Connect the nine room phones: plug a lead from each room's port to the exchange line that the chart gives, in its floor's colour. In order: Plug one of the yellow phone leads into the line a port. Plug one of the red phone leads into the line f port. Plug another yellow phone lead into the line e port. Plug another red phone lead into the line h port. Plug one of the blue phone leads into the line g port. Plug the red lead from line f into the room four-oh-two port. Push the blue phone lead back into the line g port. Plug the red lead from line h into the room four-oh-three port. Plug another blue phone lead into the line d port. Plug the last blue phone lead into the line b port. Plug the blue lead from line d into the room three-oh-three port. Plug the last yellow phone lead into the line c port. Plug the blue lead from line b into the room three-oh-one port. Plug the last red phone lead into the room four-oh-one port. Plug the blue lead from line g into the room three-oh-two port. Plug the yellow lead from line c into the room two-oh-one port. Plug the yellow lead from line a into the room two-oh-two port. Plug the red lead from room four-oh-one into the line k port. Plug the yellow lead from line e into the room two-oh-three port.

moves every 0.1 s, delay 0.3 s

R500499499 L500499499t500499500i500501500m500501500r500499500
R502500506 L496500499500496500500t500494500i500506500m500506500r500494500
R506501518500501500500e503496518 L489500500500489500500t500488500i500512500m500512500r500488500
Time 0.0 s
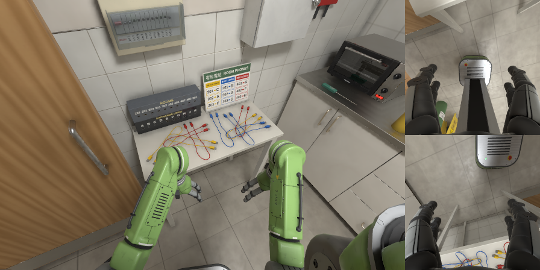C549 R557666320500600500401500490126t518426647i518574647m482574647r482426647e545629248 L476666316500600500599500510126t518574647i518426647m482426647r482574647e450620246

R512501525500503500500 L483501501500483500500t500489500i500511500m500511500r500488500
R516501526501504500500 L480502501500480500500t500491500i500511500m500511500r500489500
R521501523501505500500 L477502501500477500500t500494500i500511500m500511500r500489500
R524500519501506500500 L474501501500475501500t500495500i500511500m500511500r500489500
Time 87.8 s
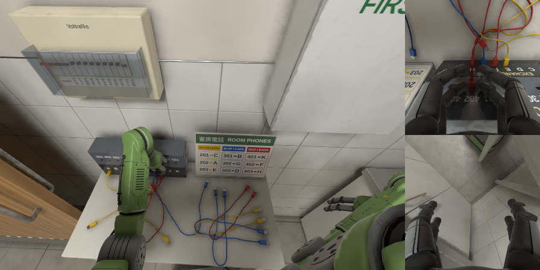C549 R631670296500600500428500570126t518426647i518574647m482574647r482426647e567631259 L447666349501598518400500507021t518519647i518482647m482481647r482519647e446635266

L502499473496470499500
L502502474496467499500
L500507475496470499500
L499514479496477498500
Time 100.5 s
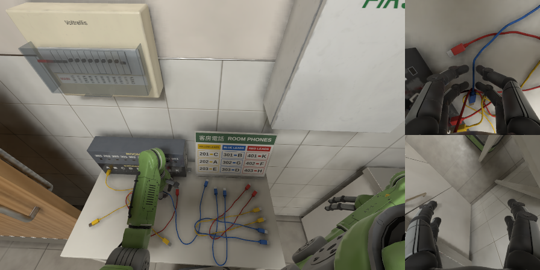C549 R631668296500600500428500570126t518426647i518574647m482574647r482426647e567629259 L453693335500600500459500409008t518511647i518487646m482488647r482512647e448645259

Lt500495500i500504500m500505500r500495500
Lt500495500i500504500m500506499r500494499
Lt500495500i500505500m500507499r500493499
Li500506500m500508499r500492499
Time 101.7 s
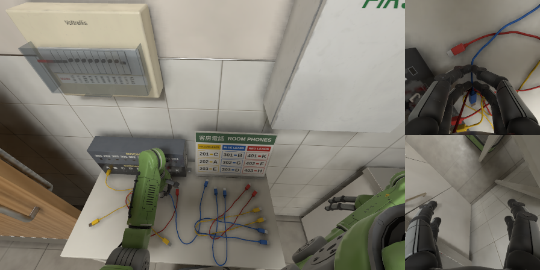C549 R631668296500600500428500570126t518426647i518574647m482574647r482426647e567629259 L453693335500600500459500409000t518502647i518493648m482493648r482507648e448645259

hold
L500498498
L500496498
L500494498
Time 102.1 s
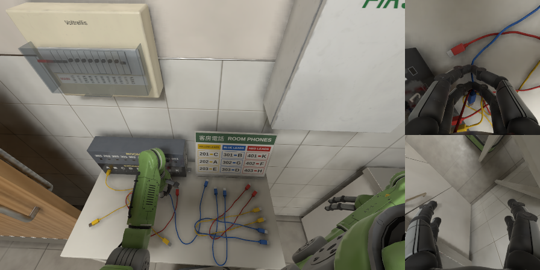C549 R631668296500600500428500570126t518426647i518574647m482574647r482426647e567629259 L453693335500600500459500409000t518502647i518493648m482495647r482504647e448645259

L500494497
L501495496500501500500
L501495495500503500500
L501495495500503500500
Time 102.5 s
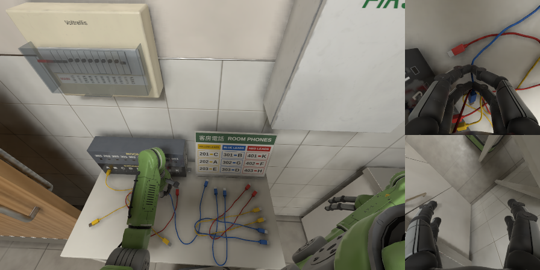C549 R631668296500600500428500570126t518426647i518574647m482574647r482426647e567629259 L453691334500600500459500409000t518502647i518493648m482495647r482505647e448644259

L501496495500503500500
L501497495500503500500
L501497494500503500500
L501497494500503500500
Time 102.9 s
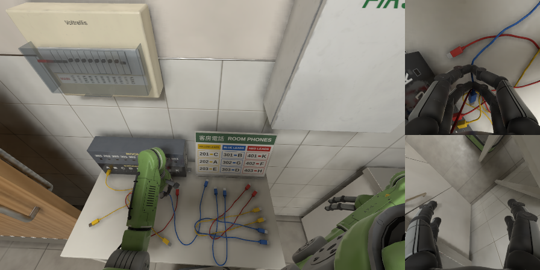C549 R631668296500600500428500570126t518426647i518574647m482574647r482426647e567629259 L454689332500600500455500411000t518502647i518493648m482495647r482505647e448644257

L500498495500503500500
hold
hold
hold
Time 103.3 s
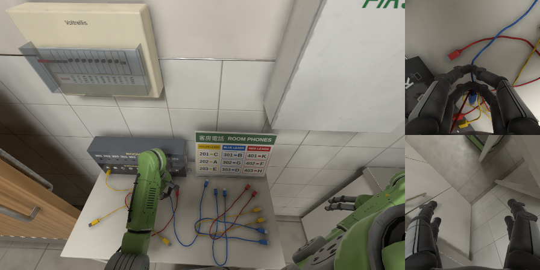C549 R631668296500600500428500570126t518426647i518574647m482574647r482426647e567629259 L455689330500600500452500413000t518502647i518493648m482495647r482505647e448644256

L500499498500500501500
L500497496502502502500
L500496494503503503500
L500496494502503504500
L500496494502503505500
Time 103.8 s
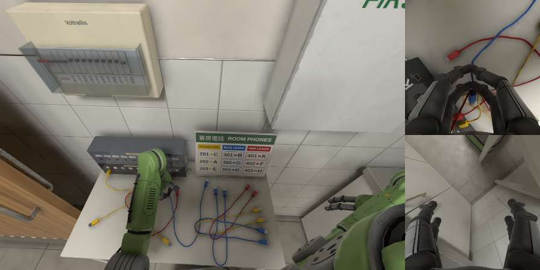C549 R631668296500600500428500570126t518426647i518574647m482574647r482426647e567629259 L455688330499600500451500413000t518502647i518493648m482495647r482505647e448645255

L500497494503504504500
L500498494503504503500
L500498493502504503500
L500497493502503504500
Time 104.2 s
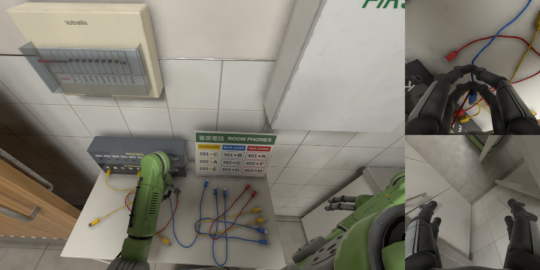C549 R631668296500600500428500570126t518426647i518574647m482574647r482426647e567629259 L455687328492600505446500416000t518502647i518493648m482495647r482505647e448645251

L500497493502504504500
L500498494502504503500
L500499493502504502500
L500500493501505501500
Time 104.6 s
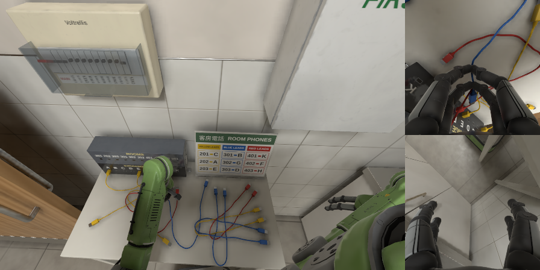C549 R631668296500600500428500570126t518426647i518574647m482574647r482426647e567629259 L455686326488599509442500418000t518502647i518493648m482495647r482504647e448646247

L500500493501505501500
L500499493501504501500
L500500493501505501500
L500500493500506500500
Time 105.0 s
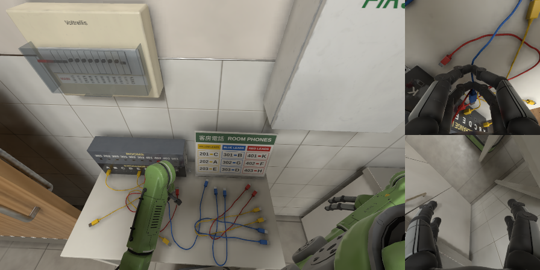C549 R631668296500600500428500570126t518426647i518574647m482574647r482426647e567629260 L455686323486598512436500423000t518502647i518493648m482495647r482504647e448646244

L500501493500505500500
L499500493500505500500
L499500493500505500500
hold
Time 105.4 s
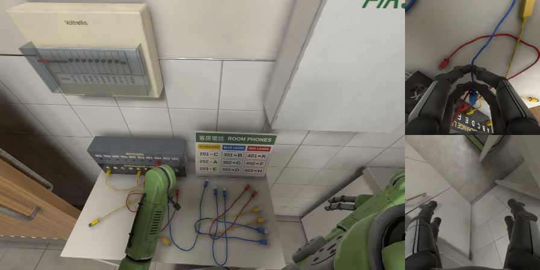C549 R631668296500600500428500570126t518426647i518574647m482574647r482426647e567629260 L456686321486598513431500428000t518502647i518493648m482495647r482504647e447646240

L500500498500501500500
hold
L499500499
hold
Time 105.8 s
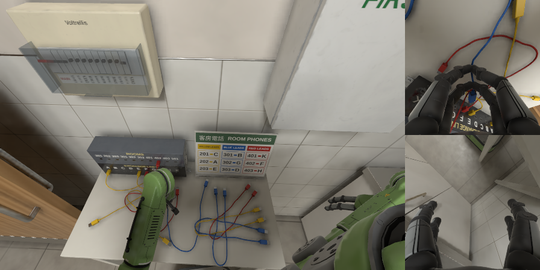C549 R631668296500600500428500570126t518426647i518574647m482574647r482426647e567629260 L456686319486598514427500432000t518502647i518493648m482495647r482504647e446646239

hold
L499503494498508498500
L499508489495516496500
L499513488492520494500
L499517489491521494500
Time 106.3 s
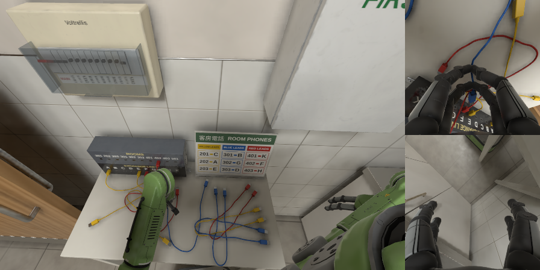C549 R631668296500600500428500570126t518426647i518574647m482574647r482426647e567629260 L456686319487598514426500433000t518502647i518493648m482495647r482504647e446646238

L499519492490519494500
L498519494490515495500
L498514497493510497500i500544464
L499510498496506499500
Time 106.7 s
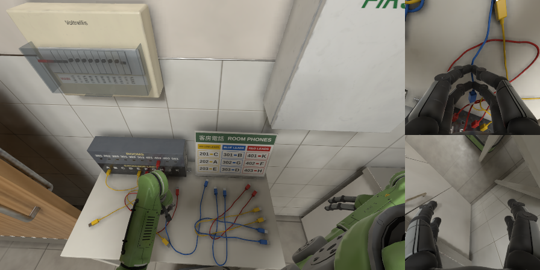C549 R631668296500600500428500570126t518426647i518574647m482574647r482426647e567629260 L456694314499600502408500461000t518502647i518493648m482495647r482504647e446646238

L499506499498503499500
Lt500469477i500544465m500543465r500457465
L499500499t500479485i500534476m500533477r500468477
Lt500499495i500510492m500508493r500492493
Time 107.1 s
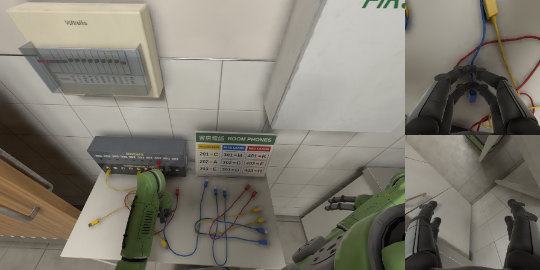C549 R631668296500600500428500570126t518426647i518574647m482574647r482426647e567629259 L456698313502600494404500470000t518502647i518493648m482495647r482504647e446646240

Lt500514499i500491498m500489499r500511499
Lt500516501i500487500m500486500r500514500
Lt500515502i500486502m500484501r500517502
Lt500506501i500493501m500492501r500509501
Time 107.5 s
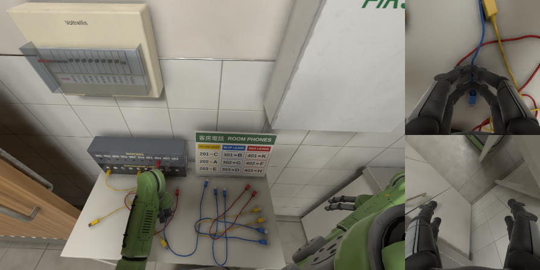C549 R631668296500600500428500570126t518426647i518574647m482574647r482426647e567629260 L456699313502600494404500471000t518505645i518494646m482494646r482505646e446646241

Lt500501500m500498500r500502500
L499498499m500501500
L499494501502500501500t500499500
L498489504503500501500r500499500
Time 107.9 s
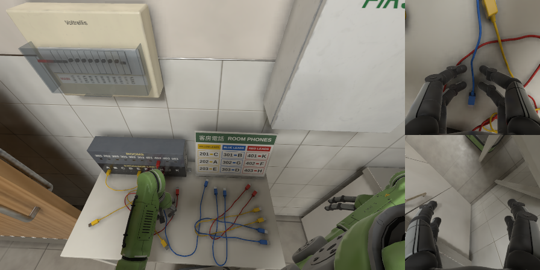C549 R631668296500600500428500570126t518426647i518574647m482574647r482426647e567629260 L456699313502600494404500471023t518520647i518481647m482480647r482520647e446646241

L495488510504500501500
L494489514503500501500
L495493512502500501500
L497498508
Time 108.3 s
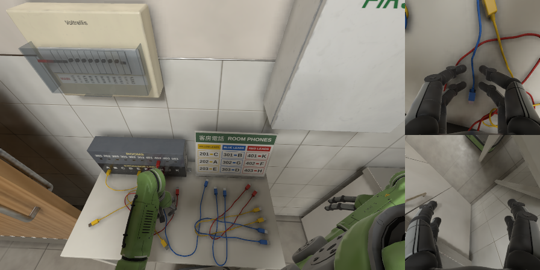C549 R631668296500600500428500570126t518426647i518574647m482574647r482426647e567629260 L455696315501600497404500471022t518519647i518481647m482481646r482519646e446646241

L498500503
hold
hold
hold
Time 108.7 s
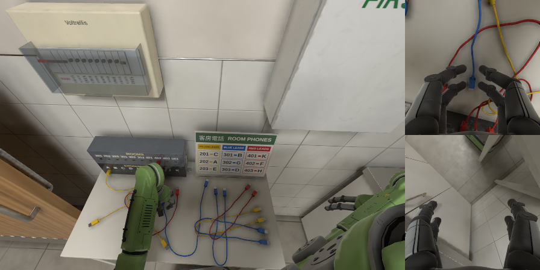C549 R631668296500600500428500570126t518426647i518574647m482574647r482426647e567629259 L454694320500600500404500471022t518519647i518481647m482481646r482519647e447646244

hold
hold
hold
L497503502500506500500
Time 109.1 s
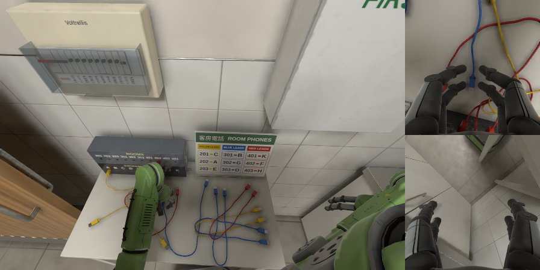C549 R631668296500600500428500570126t518426647i518574647m482574647r482426647e567629260 L454694320500600500404500471022t518519647i518481647m482481646r482519647e447646245

L496506503500510500500
L497509502500507500500
L499510500
L499509499
L499506499t500497500i500503500m500502500r500497500
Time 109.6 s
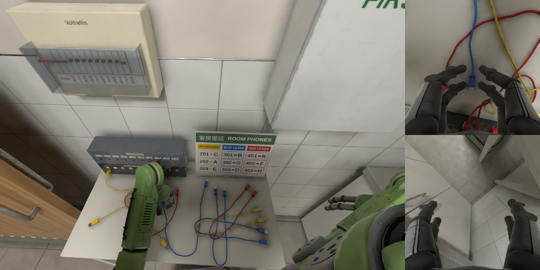C549 R631668296500600500428500570126t518426647i518574647m482574647r482426647e567629260 L453695321500600500402500479022t518519647i518481647m482481646r482519647e447646245

Lt500495500i500505500m500505500r500495500
Lt500495500i500505500
Lt500495500i500505500m500505500r500495500
Lt500495500i500505500m500505500r500495500
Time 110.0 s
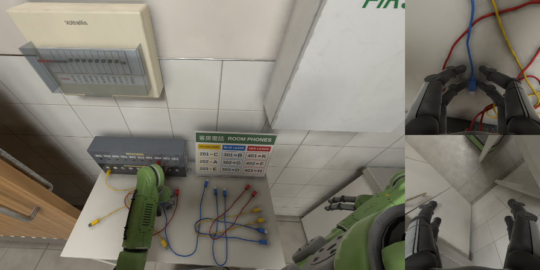C549 R631668296500600500428500570126t518426647i518574647m482574647r482426647e567629260 L453699321500600499402500480017t518516647i518483647m482483646r482517647e447646245

Lt500495500i500505500m500501500r500499500
Lt500495500i500505500m500500499r500500499
Lt500495500i500505500m500500499r500500499
Lt500496500i500505500
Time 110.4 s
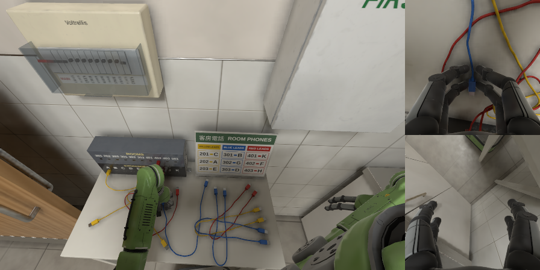C549 R631668296500600500428500570126t518426647i518574647m482574647r482426647e567629260 L453699321500600500402500480006t518510647i518488647m482486647r482514647e447646245

Lt500492496i500512494m500514495r500486495
Lt500480488i500529482m500531484r500469484
Lt500471480i500540469m500543472r500457472
Lt500472480i500540468m500543470r500457470
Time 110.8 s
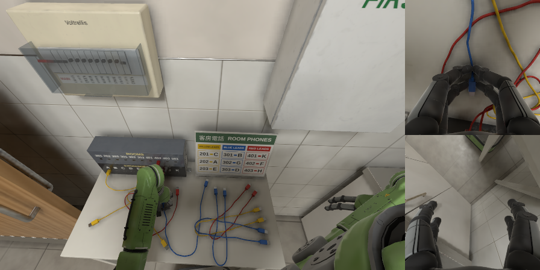C549 R631668296500600500428500570126t518426647i518574647m482574647r482426647e567629260 L453699321500600500402500480000t518506647i518492647m482485646r482514647e447646245

Li500539469
hold
Lm500542471r500458471
hold
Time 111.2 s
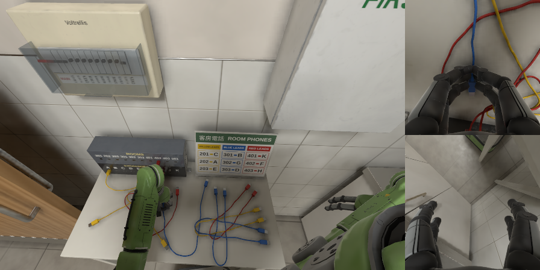C549 R631668296500600500428500570126t518426647i518574647m482574647r482426647e567629260 L453699321500600500402500480000t518503645i518495646m482488646r482512646e447646245

hold
L499494497502501500500
L497487496503503500500
L496480495503504500500
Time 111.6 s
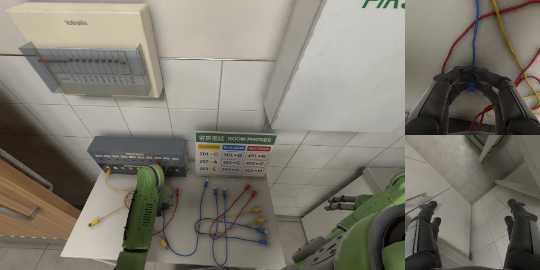C549 R631668296500600500428500570126t518426647i518574647m482574647r482426647e567629260 L453699321500600500402500480000t518504645i518494646m482487646r482512646e447646245

L493475496503505501500
L481477499503508501500
L468481504503511500500
L459487509503511500500
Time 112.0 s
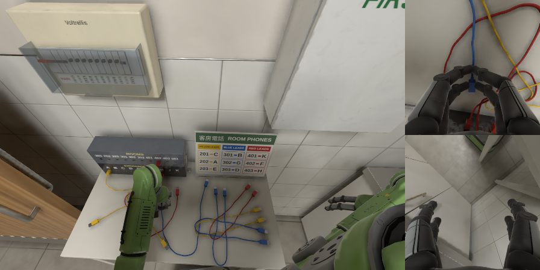C549 R631668296500600500428500570126t518426647i518574647m482574647r482426647e567629260 L451691320499600504401500485000t518504645i518494646m482487646r482511646e446646242

L458492514502511500500
L469498526502508501500
L483502537503504501500
L495506539504501501500
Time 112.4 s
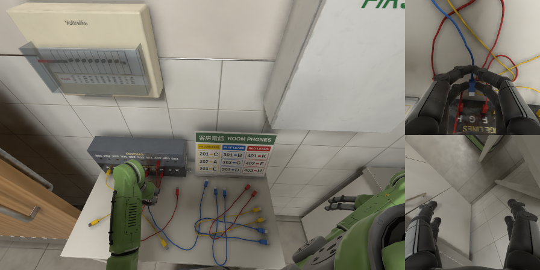C549 R631668296500600500428500570126t518426647i518574647m482574647r482426647e567629260 L436685324501600509400501502000t518504645i518494646m482487646r482511646e445644245

L504508535504500500500
L512511524
L515512513
L513511506
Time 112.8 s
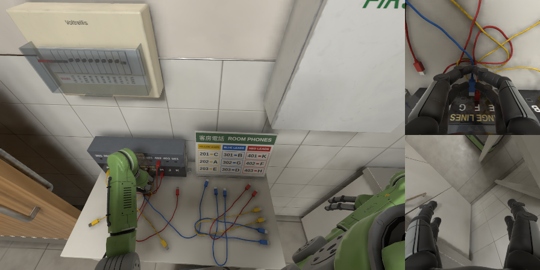C549 R631668296500600500428500570126t518426647i518574647m482574647r482426647e567629259 L432688340501599512400500506000t518504645i518494646m482487646r482511646e443643258

L509508503
L504505501501500500500
L501502500
hold
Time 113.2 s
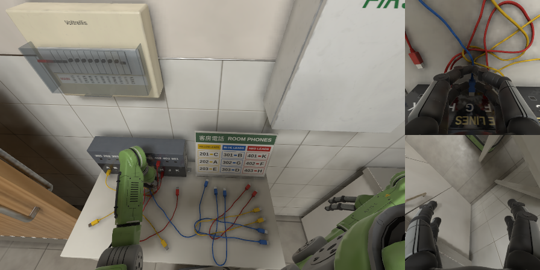C549 R631668296500600500428500570126t518426647i518574647m482574647r482426647e567629259 L437692344501599513400500505000t518504645i518495646m482487646r482511646e444643260

hold
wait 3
L500500500
L500500502
L500500504
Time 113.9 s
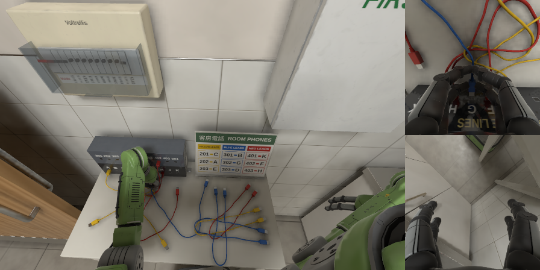C549 R631668296500600500428500570126t518426647i518574647m482574647r482426647e567629259 L438693344501599514400500505000t518504645i518495646m482487646r482511646e444643260

L499500505
L499499505501500500500
L500497504502500500500
L500496504503500500500
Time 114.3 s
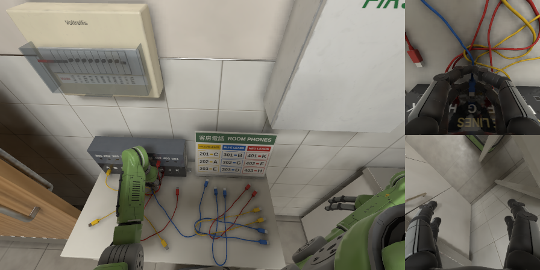C549 R631668296500600500428500570126t518426647i518574647m482574647r482426647e567629259 L438693346501599514400500506000t518504645i518495646m482487646r482511646e444643262

L500497505504500500500
L500497505505500500500
L500497506505500500500
L500497507505499500500
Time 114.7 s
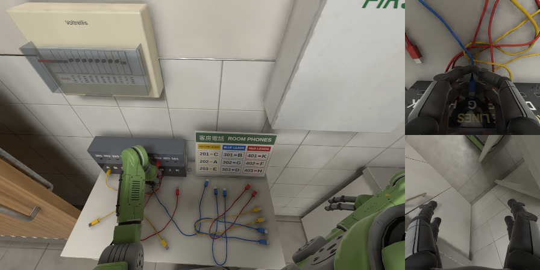C549 R631668296500600500428500570126t518426647i518574647m482574647r482426647e567629260 L438692348501598518400500506000t518504645i518495646m482488646r482512646e444643261

L500497508
L500497510
L500497511
hold
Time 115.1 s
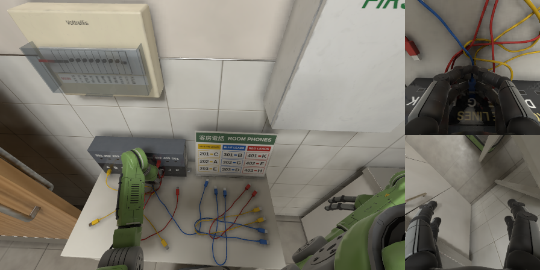C549 R631668296500600500428500570126t518426647i518574647m482574647r482426647e567629260 L438693350502597522400501505000t518504645i518494646m482488646r482512646e444644260

L499497507
L499497505
L499497503
L500497502
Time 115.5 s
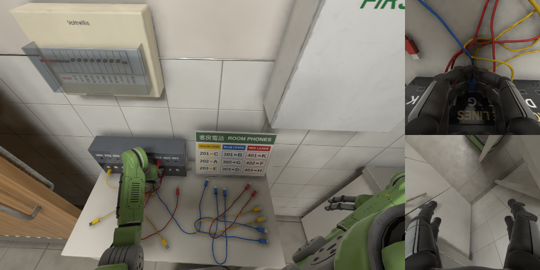C549 R631668297500600501428499570126t518426647i518574647m482574647r482426647e568629261 L438692351502597523400501505000t518504645i518494646m482487646r482511646e444644261

L500497501500500501500
hold
L500497501
hold
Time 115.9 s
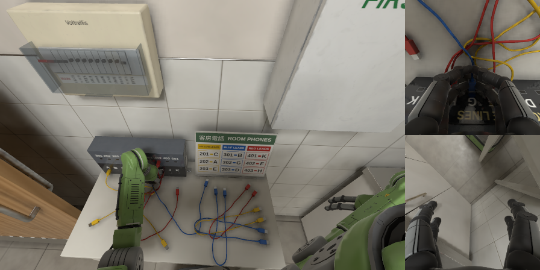C549 R631668296500600500428500570126t518426647i518574647m482574647r482426647e567629260 L438692349501597523400500505000t518504645i518495646m482487646r482511646e444644259

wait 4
L499498501503500500500
L499500500506500500500
L500500500509500500500
L500500500510500500500
